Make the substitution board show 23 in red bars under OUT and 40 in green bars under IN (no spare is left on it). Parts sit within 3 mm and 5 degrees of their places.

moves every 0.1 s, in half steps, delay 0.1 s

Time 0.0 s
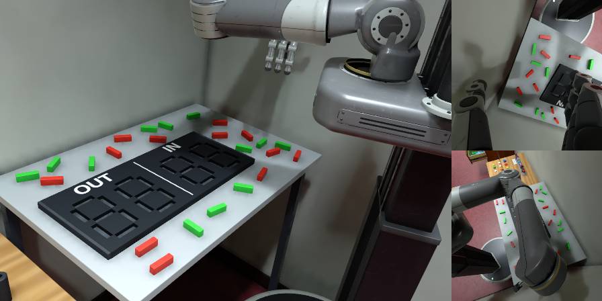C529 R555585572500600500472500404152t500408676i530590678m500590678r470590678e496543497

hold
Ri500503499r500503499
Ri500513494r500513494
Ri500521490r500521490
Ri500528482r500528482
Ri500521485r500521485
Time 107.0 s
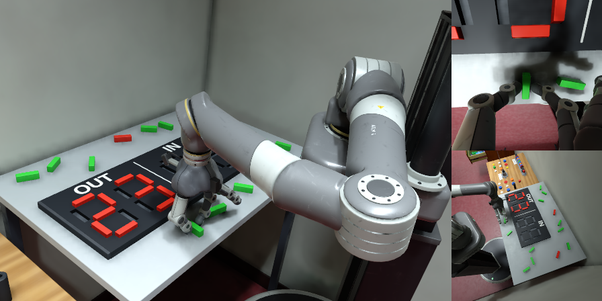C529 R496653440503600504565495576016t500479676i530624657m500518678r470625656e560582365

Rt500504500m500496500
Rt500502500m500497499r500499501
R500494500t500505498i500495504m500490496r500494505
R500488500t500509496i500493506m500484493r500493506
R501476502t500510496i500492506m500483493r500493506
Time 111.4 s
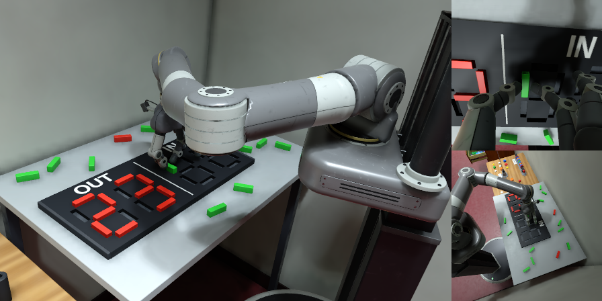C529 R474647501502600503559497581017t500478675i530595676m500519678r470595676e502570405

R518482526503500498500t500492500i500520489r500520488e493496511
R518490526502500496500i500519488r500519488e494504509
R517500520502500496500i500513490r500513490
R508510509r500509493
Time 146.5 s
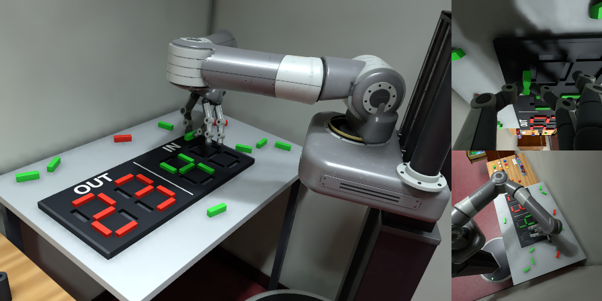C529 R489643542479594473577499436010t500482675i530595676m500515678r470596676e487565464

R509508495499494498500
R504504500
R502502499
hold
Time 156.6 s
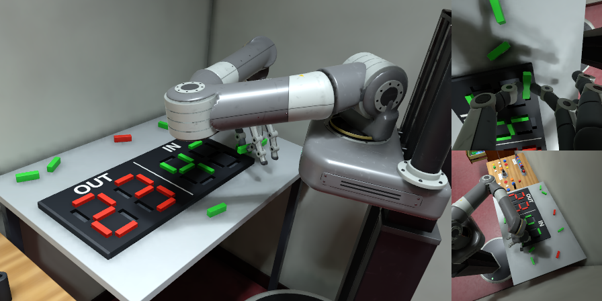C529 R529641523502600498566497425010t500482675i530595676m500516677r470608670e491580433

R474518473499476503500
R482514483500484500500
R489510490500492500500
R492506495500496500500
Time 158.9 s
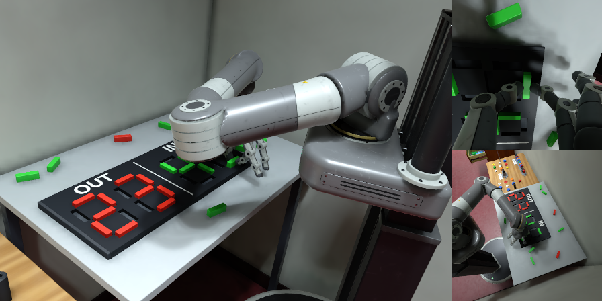C529 R522650517503600497581496441010t500482675i530595676m500516678r470608670e495584423

R500492500t500497500m500503500
R506484499t500496500m500503500
R513476494t500492500i500509496m500508500r500505497
R521476485t500490500i500519490m500510500r500510492
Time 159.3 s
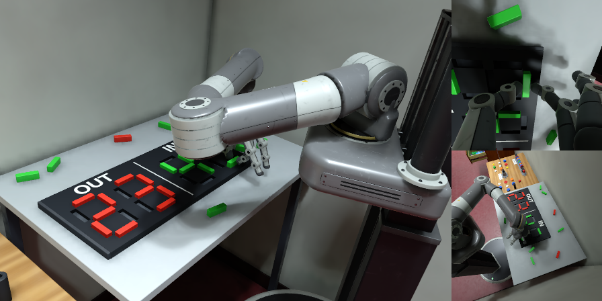C529 R523648517503600497581496441016t500479676i530595676m500518678r470608670e495582424

R525482480499500498500i500520488r500511492e503490489
R525492483498500497500i500516490r500508494e502496492
R520502487497500495500i500511491e501500495
R510510494i500510492m500501500r500505496
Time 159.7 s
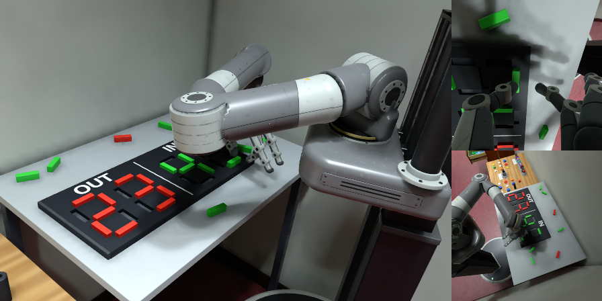C529 R528644513504600497581495441034t500470676i530614665m500528678r470615665e495579422

R502516499r500505496
R497518502r500505495
R497518502r500505495
R498514501t500498501r500505496
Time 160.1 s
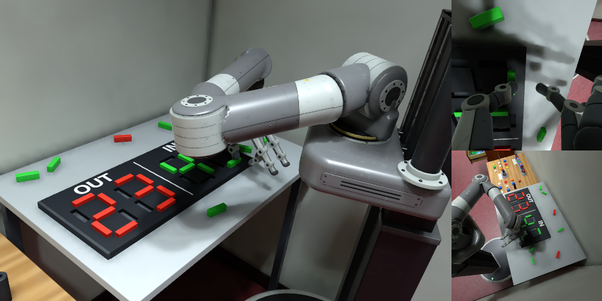C529 R529646513505600496580494441035t500471675i530624658m500528678r470620661e495581421

Rr500505496
Rt500496502i500500499
Rt500495502r500502498
Ri500501499
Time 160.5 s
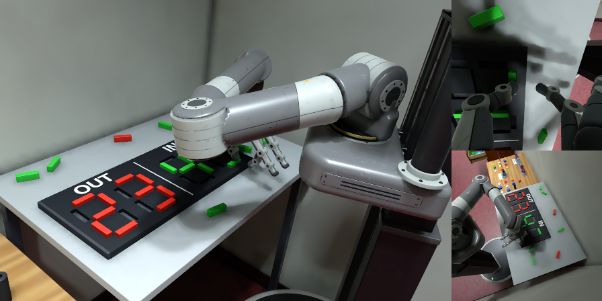C529 R528647513505600496580494441033t500472675i530624658m500528678r470624658e496582421

R500494500t500494502
R501480502r500503497
R507472519t500498501
R516474537500498500500t500501500
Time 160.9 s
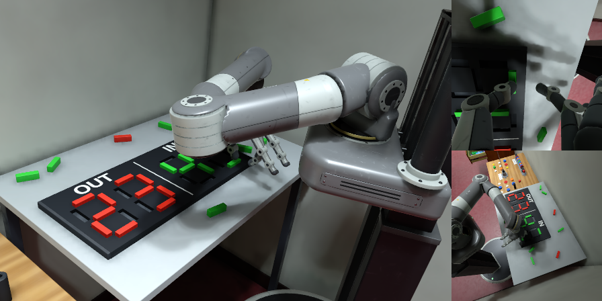C529 R528645513505600496580494441038t500467676i530625656m500528678r470622659e495580422

R524484558500496500500
R531492575t500502499
R534496587500498500500e477494612
R536498590501496502500
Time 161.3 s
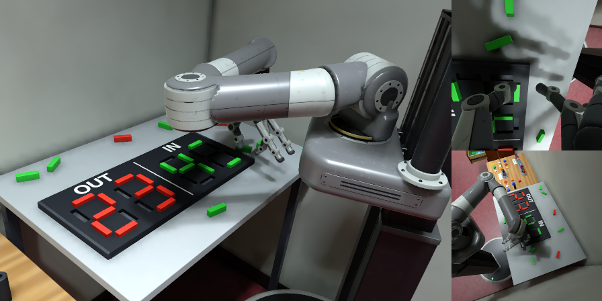C529 R534641525505600496582493443037t500468676i530625657m500528678r470622659e489574438

R536500590503496501500
R536502590503496501500
R536510586503496501500e506512595
R533518576503496501500
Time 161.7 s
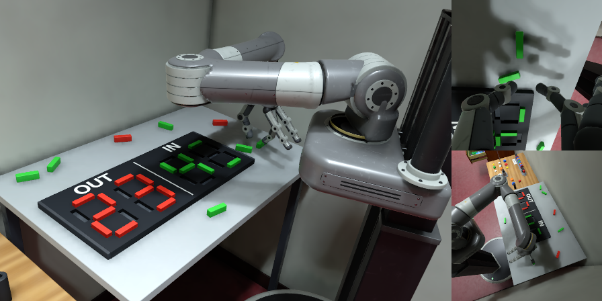C529 R542641545505600496583494445036t500469676i530625657m500528678r470622659e487572463

R524522558
R516520542
R510514524
R505506511
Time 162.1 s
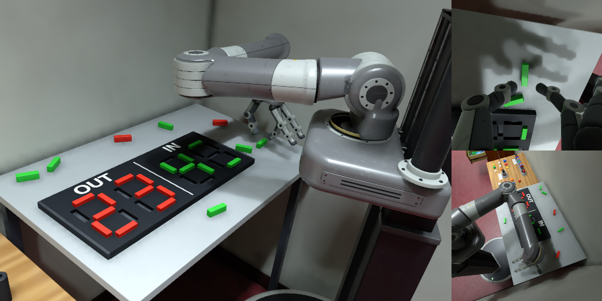C529 R547645559504600496584494447036t500469676i530625657m500528678r470622659e490575479

R500502504
hold
hold
hold
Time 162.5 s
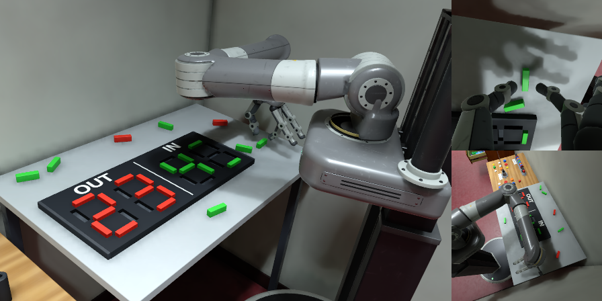C529 R548646560504600497584495446036t500469676i530625657m500528678r470622659e490576480

R500512500t500505500m500495500r500502498
R501526502
R501528502
R501522502t500504500m500495500
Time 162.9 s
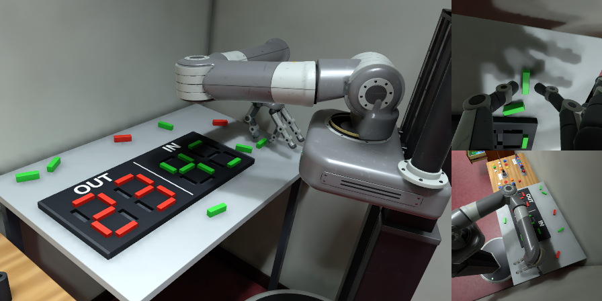C529 R548650560504600497584495446029t500472676i530625657m500525678r470622660e491579480

R500514500t500504500m500495500
R500510500t500504500m500495500
Rt500504500m500495500
Rt500504500m500495500
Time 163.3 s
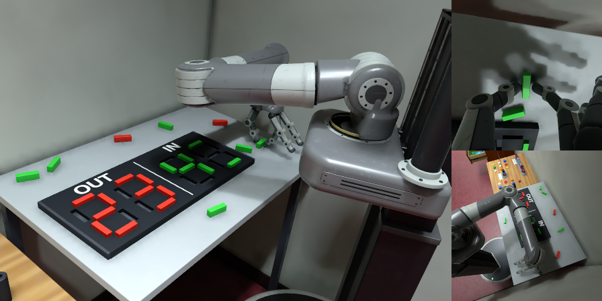C529 R548653561504600497584495446020t500477676i530625657m500520678r470621660e491581480

Rt500504500m500495500
Rt500504500m500495500
Rt500500501m500499500
Rt500504499i500497502m500493497r500502498
Rt500508497i500493506m500487494r500498502
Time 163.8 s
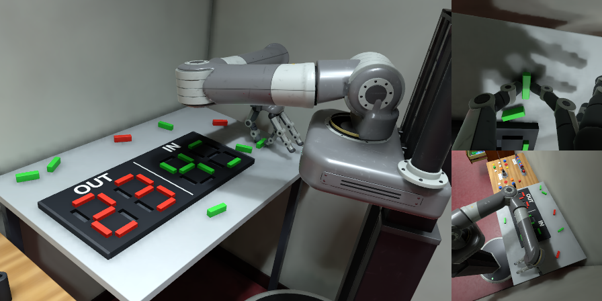C529 R548653561504600497584495446013t500479676i530625657m500516679r470621660e491581480

R500496500t500511495i500493506m500483492r500494505
R500488500i500492506m500484493r500492506
R502474499t500512496i500492506m500484494r500491507
R499464498t500511496i500492506r500493505
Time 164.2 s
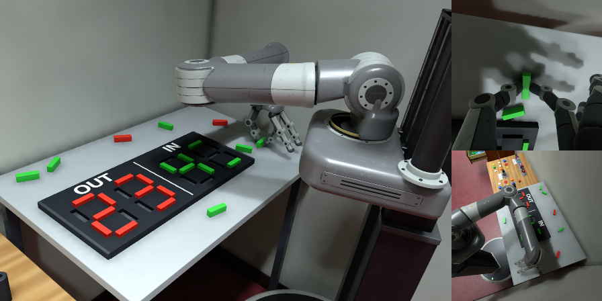C529 R548652561504600497584495446010t500480675i530618663m500514677r470617664e491580480

R493464493500494500500i500492505r500493505
R486470485500484500500i500492505m500483493r500496502
R478472476500476500500i500492505r500497502e489476467
R473472467500470500500i500492505
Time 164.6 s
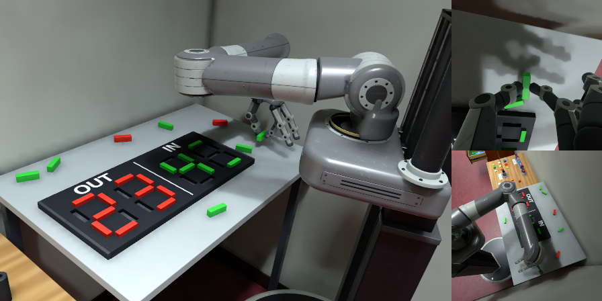C529 R547644559504600498587495451010t500481676i530608669m500514678r470608670e489573478

R470480462500466500500i500492505r500496502
R467492462501464502500i500493503r500497502
R467502462500464500500
R465500463498464501500i500497501r500497501
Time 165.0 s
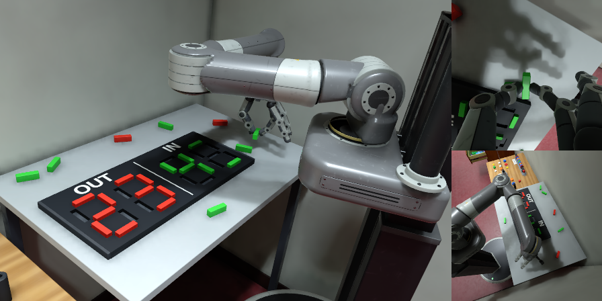C529 R540640551504600500597496475010t500481676i530599675m500514678r470604672e487568466

R466500464498464501500i500497501r500499500e498488447
R468500463498464501500
R467500462498464501500r500497502
R467500462500464500500
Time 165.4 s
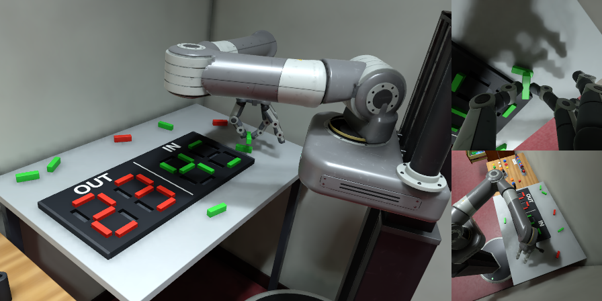C529 R533641543504600500600496503010t500481676i530595676m500514678r470603673e487565454

R467500462500464500500
R467500462498464501500r500499500
R467500462498466501500
R468500463498464501500e509492445
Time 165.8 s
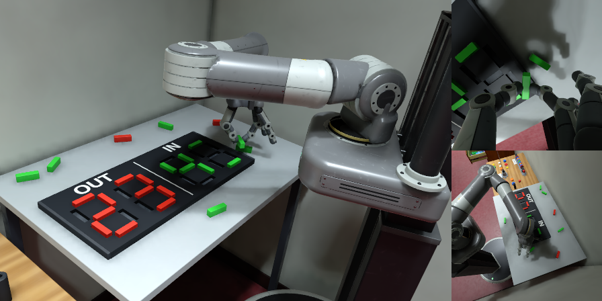C529 R525641534503600501595496530010t500481676i530594676m500514678r470599675e488561442

R467500462499464503500r500498501e512492451
R468502463499464503500
R468502463500464500500
R468504463500464500500
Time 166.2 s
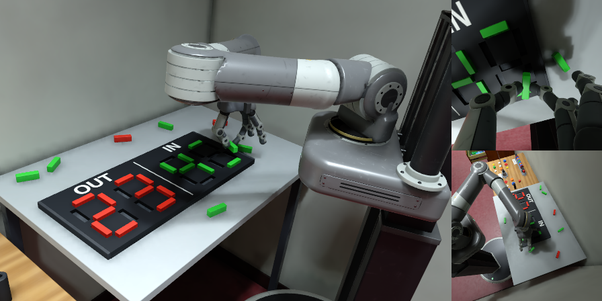C529 R518641526502600502583498556010t500481676i530594676m500514678r470598675e491559430

R470512462498466501500
R473518467498470501500
R478518476500478500500
R485514483500484500500
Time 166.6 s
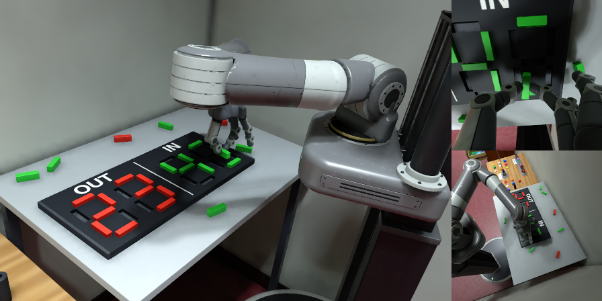C529 R511643518501600502566498575010t500481676i530594676m500514678r470597676e494557421

R492510491498490501500
R495506496498496501500
R496502498500498500500
R499500498
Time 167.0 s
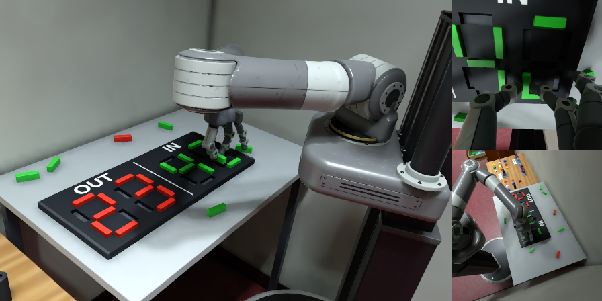C529 R509646515501600502559498580010t500481676i530594676m500514678r470597676e495558418

hold
hold
hold
hold
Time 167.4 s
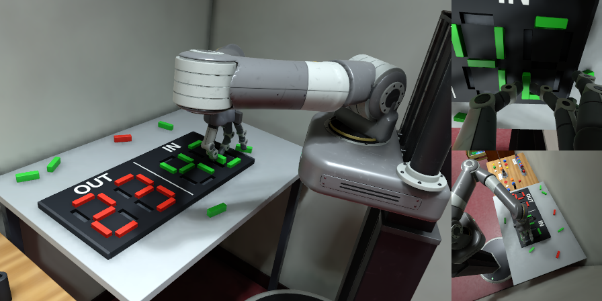C529 R509646515501600502559498581010t500481676i530594676m500514678r470597676e495558418

R498506501
R497514499
R497514499498500501500
R500510500e498510504
R501508502e498512501
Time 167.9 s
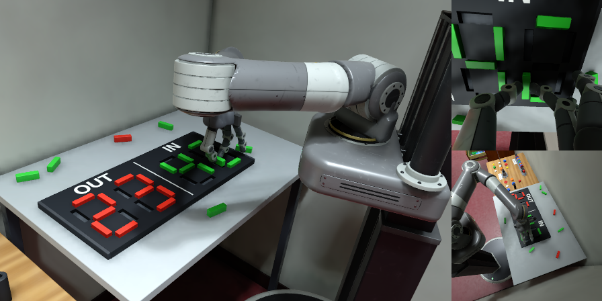C529 R508648515501600501559498581010t500481676i530594676m500514678r470597676e495559418

R500506500
R500506500
R500508500
Rm500484494r500499500
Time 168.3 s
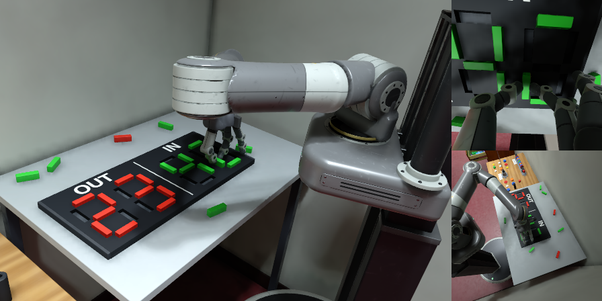C529 R509649515501600501559499581010t500481675i530594676m500514677r470597676e495561418

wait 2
R500502500t500506498m500492497
R500500500t500499500m500499500r500501500
R500496500t500498500m500501500
R501492502t500497500m500502500
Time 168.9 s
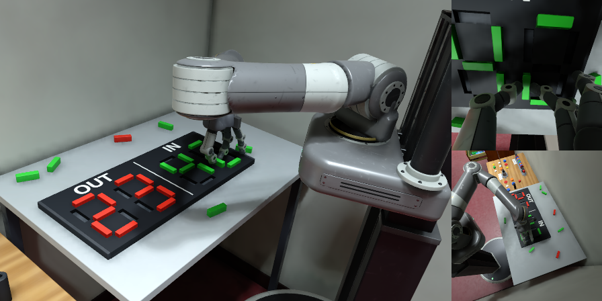C529 R508650515501600501559499581011t500480676i530594676m500515678r470597676e495561419

R503484505503500498500t500496500m500503500
R507474507t500492500i500509496m500509500r500507496
R512474516503500498500t500491500i500519490m500512500r500515491
R518482526505500497500i500520489r500520487
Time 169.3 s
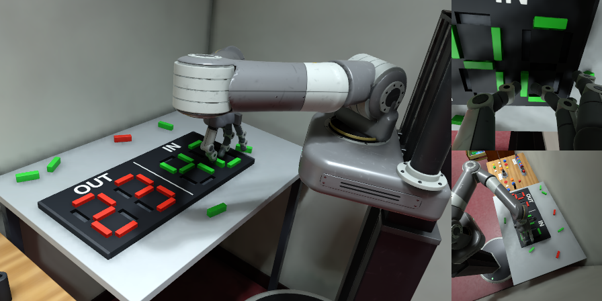C529 R509646516502600503559497581019t500476676i530596676m500519678r470598675e495559418

R519494528i500518488r500519487
R517502520502500496500i500513490r500514490
R508510509i500510492r500508493
R500516500502500499500r500504496e501524495
